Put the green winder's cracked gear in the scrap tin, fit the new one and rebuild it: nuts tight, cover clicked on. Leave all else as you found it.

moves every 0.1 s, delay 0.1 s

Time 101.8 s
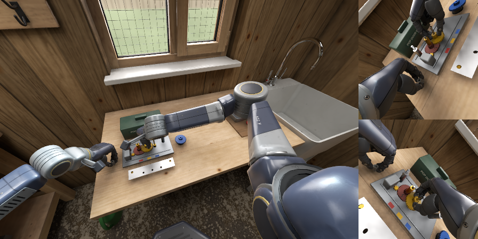C543 R460623335500600500438500578012t515534624i523561625m506560625r490540565l479539559e553556329 L424630316500600500477501403004t515465625i524445626m506446625r490457556l478459551e373580226 E482543

R501486500m500497499r500500497 L500500499t500498500i499502500m500501500
R500473500l500500498 L500501499t500501500i500499500m500499500
R500467499r500500497l500500498e502482498 L501500499t500502500i499498500m500498500
R500466500l500500498e501480497 L501497499t500503500i500496500m500496500
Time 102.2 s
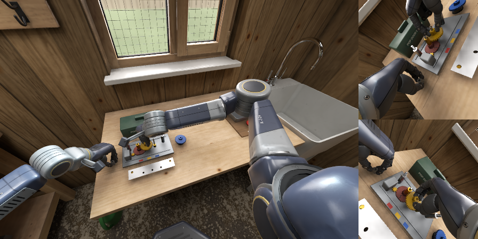C543 R460618335500600500438500578008t515535624i524560625m506557624r491540561l479540555e554554329 L424630316500600500477501403006t514466625i524445627m506445625r490457556l478459551e372580226 E482543

R501466500r500500497l500501498e504483497 L501485499t500504500i500495500m500495500
R505469499e507487497 L501472500t501508500i500488499m500490500r500501502l500501502
R522485496500497500500e523492494 L501465500t501505500i499491499r500502506l500502505
R540504494500495500500i498492497r499501499l500501499e544503491 L503463500r500501505l500501504
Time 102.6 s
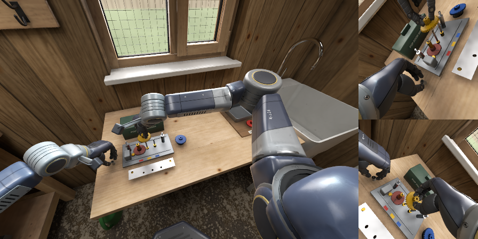C543 R461604335500600500438500578008t515536624i524561625m506557624r491540558l479540553e556546327 L424624316500600500477501403017t514471625i524439626m506439625r490457557l478459552e372577227 E482543

R548515494500495501500e551511487 L513463506500498500500i500499500r500501503
R549520494500494501500e552514482 L524467512499495500500r500500502l501500502
R548523494500494500500t502511496r500501499l500501499e551513477 L532480518499493500500r500500502
R547523493500494500500e551511471 L538492522500492500500r500500502l500500502
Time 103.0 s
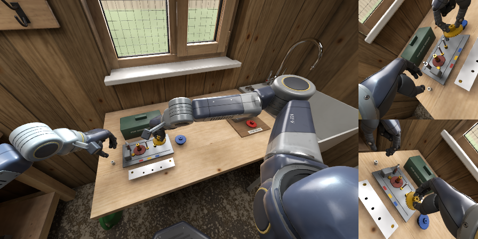C543 R480609332499600501431499573008t515536624i523561625m506557624r490541557l478541552e577550322 L429608319500600500481500402025t515474625i524433626m506433625r490459562l478460556e371567235 E482543

R547522493499494500500 L540497523500491501500r500500502l500500502
R546522494499495500500r500502499 L538500521500491501500r500500502
R537524495500496500500 L528508515501494500500
R525525496500497499500 L516515508501497500500r500501501l501500501e510504517
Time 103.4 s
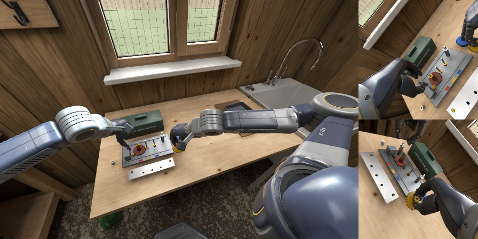C543 R501619330499600500425499567008t515536624i523561625m506557624r490542556l478542551e599555306 L446606329500600499494499400025t515474625i524433626m506433625r490459565l478460558e379562258 E482543

R511521497 L505511502r500501501
R503515499
R500507499
Re499498502 L500500499
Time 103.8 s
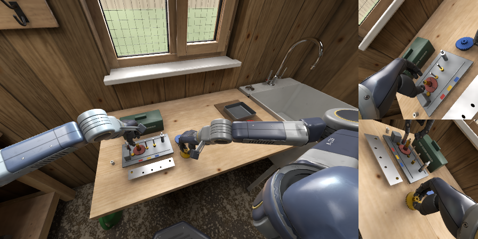C543 R508628329500600500423500564008t515536624i523561625m506557624r490543556l478542551e604560300 L450610331500600500497500400025t515474625i524433626m506433625r490460566l479461559e382563263 E482543

hold
hold
R499500499
hold
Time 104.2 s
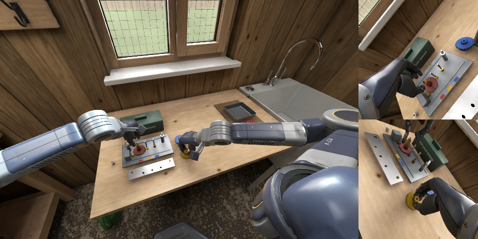C543 R508629329500600500424500564008t515536624i523561625m506557624r490543556l478542551e604560300 L450611332500600500496500400025t515474625i524433626m506433625r490460566l479461559e382563263 E482543

hold
hold
hold
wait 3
L501511498500499500500
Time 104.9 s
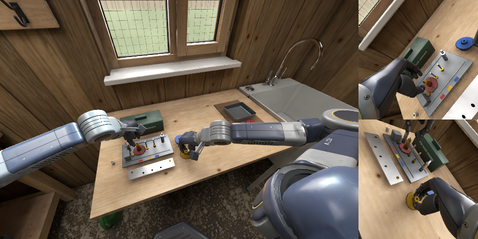C543 R507629329500600500424500565008t515536624i523561625m506557624r490543556l478542551e604560301 L450611332500600500496500400025t515474625i524433626m506433625r490460566l479461559e382563263 E482543

L501523498
L501522499
L500516499t500494500i500506500m500504500
L500509499t500493500i500507500m500505500
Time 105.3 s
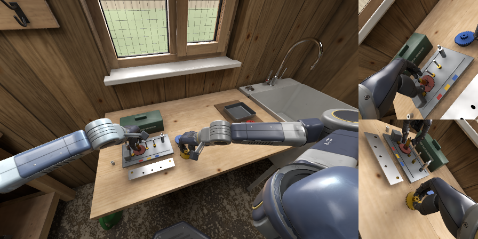C543 R507629329500600500424500565008t515536624i523561625m506557624r490543556l478542551e604560301 L451619331500600500497500400025t515474625i524433626m506433625r490460566l479461559e382568263 E482543

Lt500493499i500507499m500505500
Rt501511496m500498500 L500500499t500493499i500507499m500505500
Li500506500m500505500
Lt500501500m500505500
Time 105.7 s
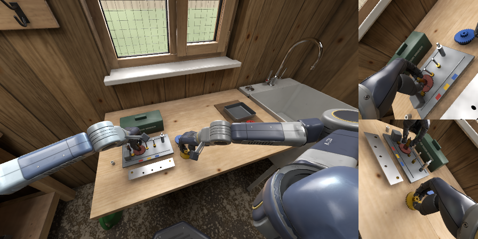C543 R507629329500600500424500565008t515536624i523561625m506558624r490543556l478542551e604560301 L451621331500600500497500400010t515466624i524442625m506440625r490460566l479461559e382570263 E482543

Li499500500m500505500
Lm500505500
Lm500505500
Lt500496499i500503499m500501499
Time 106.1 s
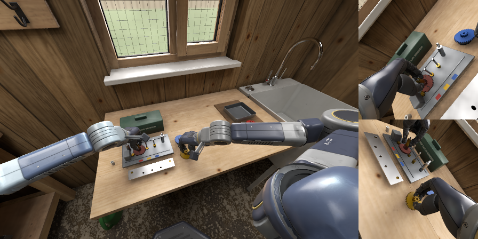C543 R507629329500600500424500565008t515536623i523561625m506558625r490543556l478542551e604560301 L451621331500600500497500400008t515467625i524443626m506445626r490460566l479461559e382570263 E482543

Lt501491498i500506499m500501498r500500498l500500499
Lt500493498i500504499r500500497l500500497
Lt500493498i499504499m500502499
Lt501493498i499504498m500503499r500500497
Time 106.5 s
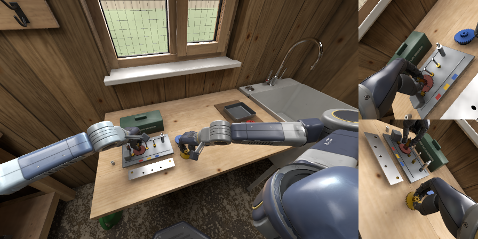C543 R507629329500600500424500565008t515536623i523561625m506558625r490543556l478542551e604560301 L451621331500600500497500400005t515465624i524444626m506446625r490460564l479460558e382570263 E482543

Li499505498r500500497l501500498
Ll501499498
Lr500500497l501499498
Ll500500498
Rt502508497i499494498 L500497499
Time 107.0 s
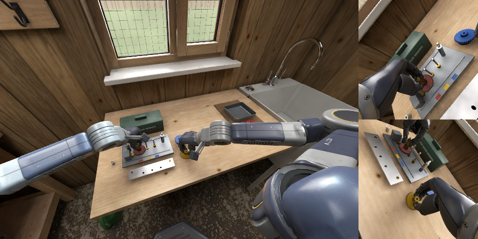C543 R507629329500600500424500565008t515536623i523561625m506558625r490543556l478542551e604560301 L451621331500600500497500400005t515465624i524445625m506446625r490460560l479460555e382570263 E482543

R499500498t501503499i500498499m500499499 L500486499r500499498l500500498
Rt500499500i500501500m500501500 L500473499e498483501
R500500499t500498500i500502500m500503500 L500467499e498479501
R500496499t500497500i500503500m500504500 L499467497r499499499l500499499e498482500
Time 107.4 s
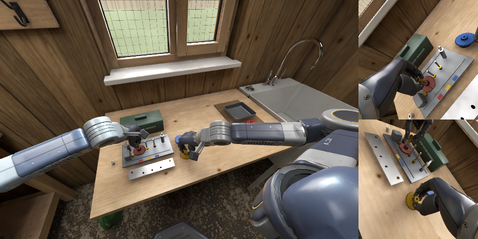C543 R507629329500600500424500565010t515535624i524562625m506558624r490543556l478542551e604560301 L451614331500600500497500400005t515465624i524445625m506446625r490459558l479460552e382565263 E482543

R499481500t500496500i500504500m500505500 L491471492500502500500
R495466499t500493500i500507500m500509500r500498504l501498502 L480477486500503500500
R478464499501502500500t500493501i500505500m500508501l500499502e482477518 L467490478500504499500r500499499
R461470500500504500500r500498507l501498506e464483535 L458503471500506499500
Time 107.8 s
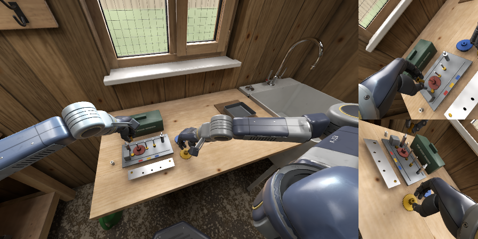C543 R506621329500600500424500565020t515530624i524566625m506564624r490543556l478542551e603555301 L446602328500600500495500400005t515465624i524445625m506446625r490458557l478459552e379560258 E482543

R450478502500505500500l500499503e453489542 L455509469500506500500
R447484502500505500500t500499500l501498504e445493540 L457509471500506500500
R447486502500505500500r500500502l500499503e441492534 L465507475500505500500
R447486501500506500500r500500502e440493528 L475504481500504500500
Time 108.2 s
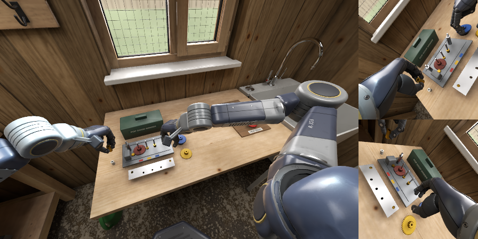C543 R487611330500600500428500570029t515525625i524569625m506569625r490541563l479539556e584549317 L428604316500600500486500401005t515465624i524445625m506446625r490458557l478459551e371566232 E482543

R447486501501506501500r500500502e439494521 L487502489
R448490502501505500500r500500502l500500501e442497515
R455502502500505500500e447501509
R464515501500504501500 Lt502492498m500502499
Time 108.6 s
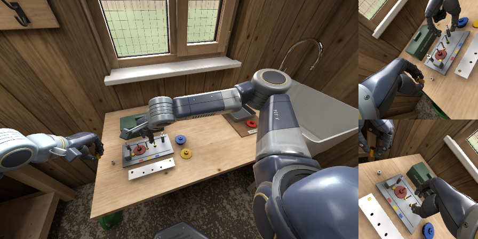C543 R463605331500600500435500576029t515525624i524569625m506569625r490540565l478539559e557546327 L420606311500600500482501402005t515465624i524445625m506446625r490458557l478459551e370569222 E482543

R478524500
R492526499 L501499499
R500517499
hold
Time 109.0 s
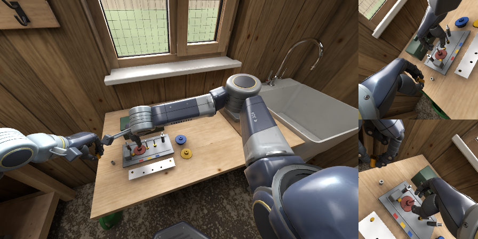C543 R452613332500600500438500578029t515525624i524569625m506569625r490540566l478539559e545552329 L421606311500600500482500402005t515465624i524444625m506446625r490458557l478459551e371569222 E482543

hold
hold
hold
hold
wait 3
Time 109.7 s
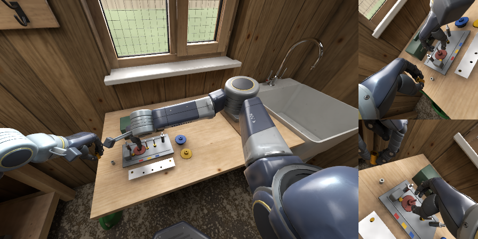C543 R451616332499600500437500578029t515525624i524569625m506569625r490540566l478539559e545553329 L420606311500600500482500402005t515465624i524444625m506446625r490458557l478459551e370569222 E482543

R502499500 L502499500t502493498i498506498
hold
hold
L501499499
hold
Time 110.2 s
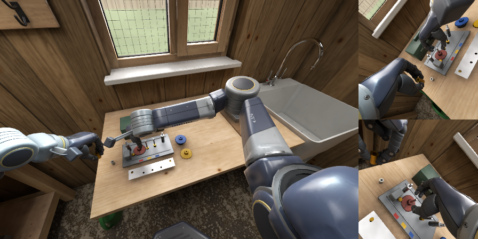C543 R452616332500600500437500578029t515525624i524569625m506569625r490540566l478539559e545552329 L421606311500600500482500402005t516465624i524444625m506446625r490458557l478459551e370569222 E482543

R501502499
R501511499e497503500
R501520499
R501520499500500500500
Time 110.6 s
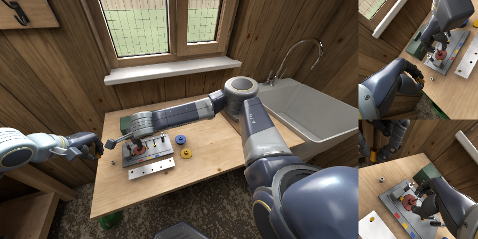C543 R452619332500600500437500578029t515525624i524569625m506569625r490540566l478539559e545553329 L421606311500600500482500402005t516465624i524444625m506446625r490458557l478459551e370569222 E482543

R501515500t500504500i500497500m500496500
R501508500t500512500i500489500m500488500
R501503499i500489500
Rt500502500i500499500m500499500
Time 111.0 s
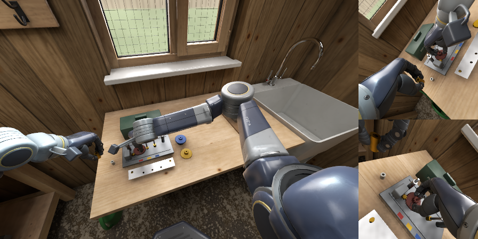C543 R452625332500600500437500578016t515531625i524563625m507562626r490540566l478539559e544557330 L421605311500600500482500402005t516465624i524444625m506446625r490458557l478459551e370569222 E482543

Rt501506498i499499499m500499499r500500499l501501499
Rt502511496i499496498m499497498r500500497l501501497
Rt502515495i499493498m499493497
R501497500r500500497
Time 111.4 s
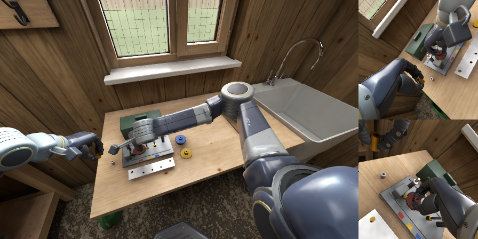C543 R452625331500600500437500578010t515535624i523561625m506559624r490541564l479539557e544557330 L421605311500600500482500402005t516465624i524444625m506446625r490458557l478459551e370569222 E482543

R500485500i499494498m500496499r500500497l500500498e501491500
R500473500m500498499l500500498e500484499
R501467500i499494498r500500497l500500498e501481498
R501466500m500498499r500500497l500501498e503483498
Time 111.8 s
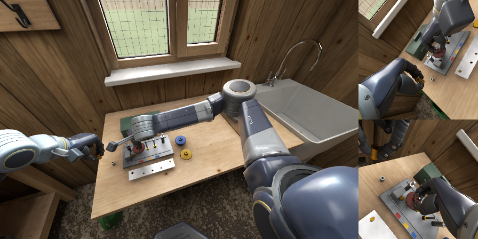C543 R452619332500600500437500578008t514535624i524561625m506557624r490540561l479540555e544555330 L421607311500600500482500402005t516465624i524444625m506446625r490458557l478459551e370569222 E482543

R501465500l500501498e502481497 Lt500493498m500501500
R505465502500501500500r500501497l500501498
R520473508500505500500
R536483515500509500500
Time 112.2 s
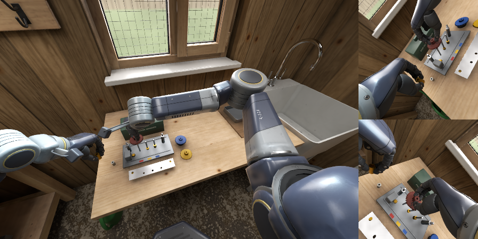C543 R453604333500600500439500579008t515537623i524561625m506558624r491541558l479541552e547547328 L421607311500600500482500402005t515465624i524444625m506445626r490458557l478459551e371569222 E482543

R546493520500511500500t502511497i499492498r499501499l500501499e538494494
R549501521500512500500e540497492
R549505521500512500500e539500490
R549505522500512500500e538500487
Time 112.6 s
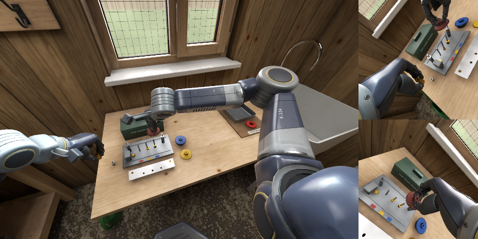C543 R473603342499600500453500589008t515537624i524561625m506558624r490542557l478542551e562544326 L421607311500600500482500402005t515465624i524444625m506445626r490458557l478459551e370569222 E482543

R549504522500512499500e536501486
R548504521500512499500e535513487
R548505521500512500500e534520486 L501499499
R549505522500513500500e532514483
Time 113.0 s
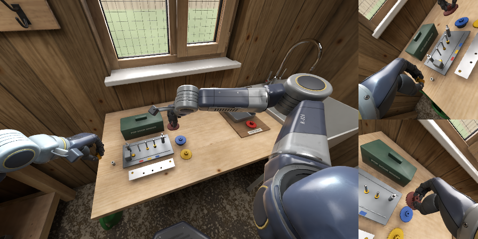C543 R495605352500600500471500596008t515537624i524561625m506558624r490542556l478542551e580546320 L421607311500600500482500402005t515465624i524444625m506445626r490458557l478459551e370569222 E482543

R549504522500512500500e528506481
R548504521500512500500e527503480
R548505521500512500500e522503481
R548505521500512499500e520504482
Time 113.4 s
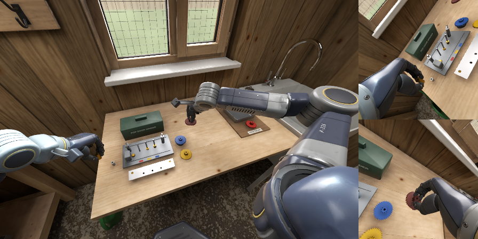C543 R516607362499600500490500599008t515537624i524561625m506558624r490542556l478542551e593551311 L421607311500600500482500402005t515465624i524444625m506445626r490458557l478459551e370569222 E482543

R548504522501512499500i498491497r500501499e516504484 Lt502493498m500502499
R548504522501512500500e515503484
R548504521500512500500e514504485
R548504521500513500500e509504489
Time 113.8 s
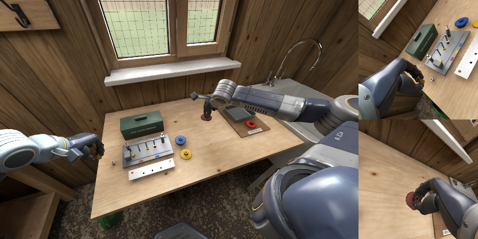C543 R535609371500600500506500600008t514537624i524561625m506558624r490543556l478542551e602552303 L421607311500600500482500402005t515465624i524444625m506446625r490458557l478459551e370569222 E482543

R548505521500513500500e507503491
R548504521501512499500
R548503522501512499500
R548504521500512500500e502505498
